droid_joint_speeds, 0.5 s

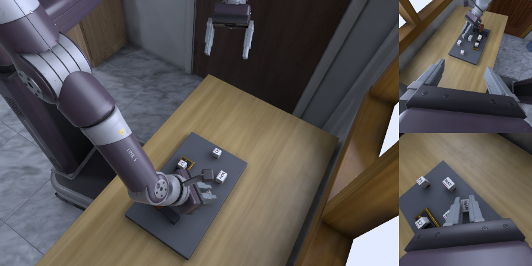R joints 14 70 61 17 -102 -36 -128, 570 -183 835, 46 47 -75, 72 -69 0, 19. L joints 18 54 14 97 75 55 7, 480 140 1027, 19 -77 -61, -98 -12 -16, 94. Torso joints 869. Base. Camera 623 -485 1546, -17 55 -82, 92 38 6

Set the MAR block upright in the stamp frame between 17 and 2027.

[0.01, -0.31, 0.17, 0.13, -0.04, -0.03, -0.01, 1.00, 0.00, 0.00, 0.00, 0.00, 0.00, 0.00, 0.00, 0.00, 0.000, 0.000, 0.000, 0.000]
